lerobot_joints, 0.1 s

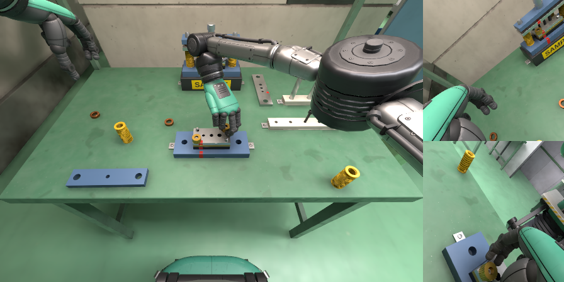R joints 97 -1 -104 46 111 -116 -163, 499 -42 76, -3 1 -100, -87 -49 2, 30, tips 15 24 125, 24 69 126, 6 70 125, -10 40 66, -21 39 59. L joints 96 71 -67 113 -106 82 -140, 517 287 260, -1 1 -100, -100 0 1, 71, tips 15 -4 124, 24 -89 125, 6 -89 125, -10 -40 66, -21 -39 59. Torso joints 237. Base. Head 0 44. Camera 138 0 462, 62 0 -79, 0 -100 0
{"right_j1.pos": 97.0, "right_j2.pos": -0.6, "right_j3.pos": -104.1, "right_j4.pos": 45.6, "right_j5.pos": 111.4, "right_j6.pos": -115.7, "right_j7.pos": -163.0, "right_grip.pos": 31, "right_thumb_x.pos": 15.1, "right_thumb_y.pos": 24.5, "right_thumb_z.pos": 124.6, "right_index_x.pos": 24.2, "right_index_y.pos": 69.3, "right_index_z.pos": 125.5, "right_middle_x.pos": 5.9, "right_middle_y.pos": 69.5, "right_middle_z.pos": 125.3, "right_ring_x.pos": -9.5, "right_ring_y.pos": 40.0, "right_ring_z.pos": 66.0, "right_little_x.pos": -21.3, "right_little_y.pos": 39.3, "right_little_z.pos": 59.3, "left_j1.pos": 95.6, "left_j2.pos": 71.0, "left_j3.pos": -67.0, "left_j4.pos": 112.6, "left_j5.pos": -106.5, "left_j6.pos": 82.2, "left_j7.pos": -139.8, "left_grip.pos": 73, "left_thumb_x.pos": 15.2, "left_thumb_y.pos": -3.7, "left_thumb_z.pos": 124.3, "left_index_x.pos": 23.6, "left_index_y.pos": -89.3, "left_index_z.pos": 125.3, "left_middle_x.pos": 5.9, "left_middle_y.pos": -89.3, "left_middle_z.pos": 125.4, "left_ring_x.pos": -10.2, "left_ring_y.pos": -40.5, "left_ring_z.pos": 66.0, "left_little_x.pos": -21.1, "left_little_y.pos": -39.3, "left_little_z.pos": 59.2, "t1.pos": 237.5, "forward.pos": 0.0, "left.pos": 0.0, "turn_left.pos": 0.0, "pan.pos": 0.1, "tilt.pos": 44.2}

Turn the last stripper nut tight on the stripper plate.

{"right_j1.pos": 97.1, "right_j2.pos": -0.4, "right_j3.pos": -104.1, "right_j4.pos": 45.9, "right_j5.pos": 111.4, "right_j6.pos": -115.4, "right_j7.pos": -162.6, "right_grip.pos": 23, "right_thumb_x.pos": 15.1, "right_thumb_y.pos": 29.5, "right_thumb_z.pos": 124.7, "right_index_x.pos": 23.2, "right_index_y.pos": 64.3, "right_index_z.pos": 125.6, "right_middle_x.pos": 5.9, "right_middle_y.pos": 65.5, "right_middle_z.pos": 125.3, "right_ring_x.pos": -9.5, "right_ring_y.pos": 40.0, "right_ring_z.pos": 66.2, "right_little_x.pos": -21.1, "right_little_y.pos": 39.2, "right_little_z.pos": 59.4, "left_j1.pos": 95.6, "left_j2.pos": 70.9, "left_j3.pos": -67.0, "left_j4.pos": 112.6, "left_j5.pos": -106.5, "left_j6.pos": 82.3, "left_j7.pos": -139.8, "left_grip.pos": 73, "left_thumb_x.pos": 15.2, "left_thumb_y.pos": -4.0, "left_thumb_z.pos": 124.3, "left_index_x.pos": 23.6, "left_index_y.pos": -89.4, "left_index_z.pos": 125.2, "left_middle_x.pos": 5.9, "left_middle_y.pos": -89.5, "left_middle_z.pos": 125.4, "left_ring_x.pos": -10.2, "left_ring_y.pos": -40.5, "left_ring_z.pos": 66.0, "left_little_x.pos": -21.5, "left_little_y.pos": -39.3, "left_little_z.pos": 58.6, "t1.pos": 237.5, "forward.pos": -0.1, "left.pos": 0.1, "turn_left.pos": 0.0, "pan.pos": 0.1, "tilt.pos": 44.2}
